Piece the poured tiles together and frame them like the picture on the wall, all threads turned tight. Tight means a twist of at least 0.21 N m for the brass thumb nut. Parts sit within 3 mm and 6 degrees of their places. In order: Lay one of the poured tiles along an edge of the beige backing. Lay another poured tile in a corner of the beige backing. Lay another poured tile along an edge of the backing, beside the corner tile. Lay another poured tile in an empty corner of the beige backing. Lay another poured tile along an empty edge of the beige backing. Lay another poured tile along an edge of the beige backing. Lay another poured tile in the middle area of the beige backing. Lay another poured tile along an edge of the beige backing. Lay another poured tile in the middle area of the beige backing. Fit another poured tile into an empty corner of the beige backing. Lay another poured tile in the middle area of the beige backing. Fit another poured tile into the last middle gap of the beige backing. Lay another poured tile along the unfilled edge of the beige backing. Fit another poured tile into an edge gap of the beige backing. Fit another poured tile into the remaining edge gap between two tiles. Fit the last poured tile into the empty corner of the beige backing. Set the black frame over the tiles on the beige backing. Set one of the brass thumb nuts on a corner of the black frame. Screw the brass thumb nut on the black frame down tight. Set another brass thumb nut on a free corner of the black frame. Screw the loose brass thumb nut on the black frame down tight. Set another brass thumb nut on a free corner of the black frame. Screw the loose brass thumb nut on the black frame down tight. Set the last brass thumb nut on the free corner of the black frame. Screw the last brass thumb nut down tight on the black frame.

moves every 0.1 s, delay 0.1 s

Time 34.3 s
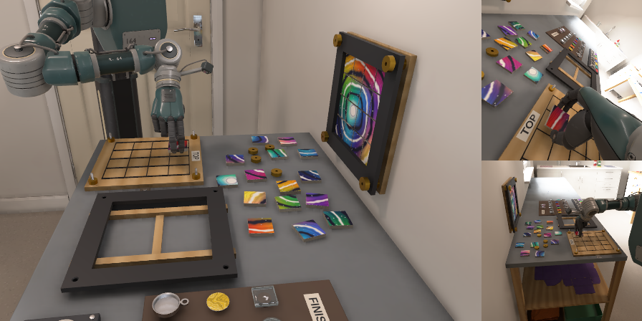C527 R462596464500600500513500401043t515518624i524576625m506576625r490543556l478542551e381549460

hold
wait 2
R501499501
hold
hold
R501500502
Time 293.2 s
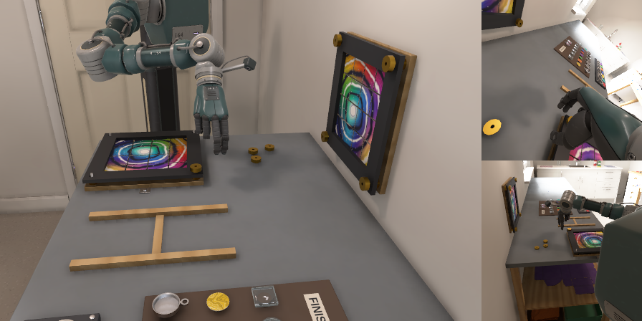C527 R492591454500600500518500402046t514516625i524577625m506577625r490540566l479539559e407552505

R538499528499482500500
R536500528500482500500
R534500526500482500500
R527503520500482500500
R520509514500482500500
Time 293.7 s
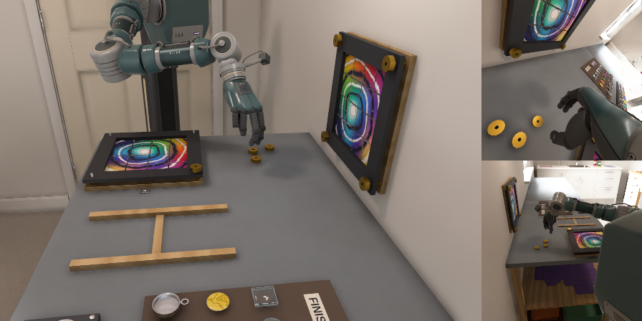C527 R509591467500600500547500412046t514516625i524577625m506577625r490540566l479539559e415553506

R510511508500486500500
R504507504
R501501502499498499500
hold
hold
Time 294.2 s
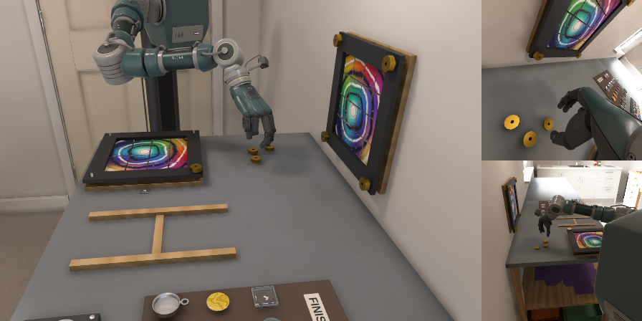C527 R513595470500600500561500421046t514516625i524577625m506577625r490540566l479539559e416554506

R500512502501500500500
R500525503
R500531503
R500526502e501508503
R500518501
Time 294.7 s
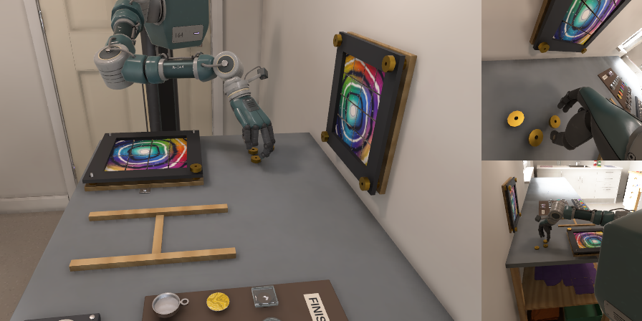C527 R513604471500600501561500421046t514516625i524577625m506577625r490540566l479539559e416558508

R500511501
R500505502
hold
R500499501
Rt501505500i500498500m500497500
Rt501510500i500492500m500491500
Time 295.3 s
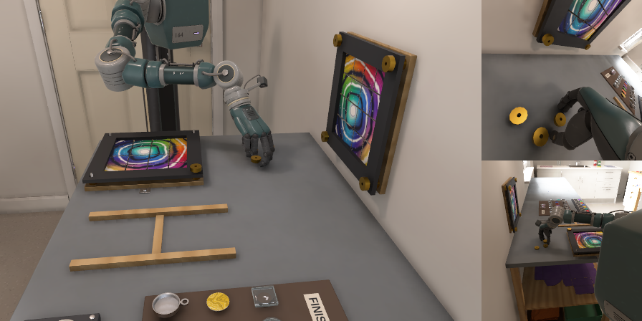C527 R513608471500600500561500421046t514516625i524577625m506577625r490540566l479539559e416559508

Rt500513500i500489500m500488500
Rt500512500i500489500m500488500
Rt500510500i500489500m500489500
Rt500502499i500499500m500498499
Rt501508497i499500499m500496497r500500498l500500499
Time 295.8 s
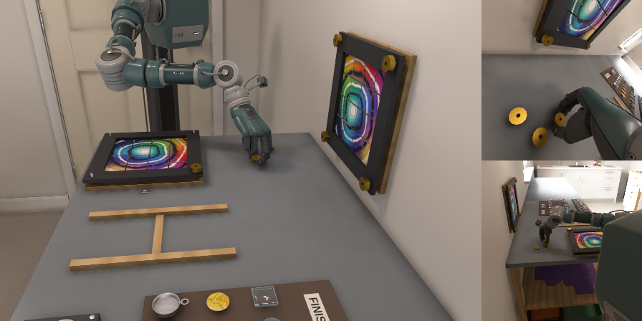C527 R513608471500600500561500421022t515528625i524565625m507565627r490540566l479539559e416559508

Rt501516494i499498498m499494496r500500497l501500497
Rt501517494i499495498m499492496
Rt501516495i499493498m499490496r500500497l501501497
Rt500512497m500491497r500500497
Rt499509498i500495499m500492498l500500498
